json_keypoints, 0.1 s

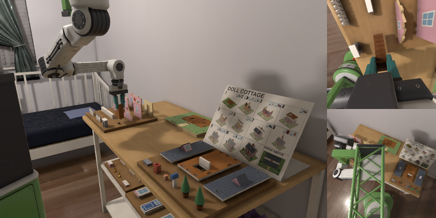R 652 205 930, 0 0 -100, 89 -46 0, 27. Base. Camera -341 -763 1314, 79 53 -29, 55 -84 -3
{"arm": {"points": [652.6, 204.9, 1050.1, 631.5, 215.5, 930.1, 673.5, 193.6, 930.2]}, "base": [0.0, 0.0, 0.000]}

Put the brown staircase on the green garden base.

{"arm": {"points": [661.4, 169.2, 1073.8, 653.0, 174.5, 953.8, 669.4, 163.1, 953.8]}}
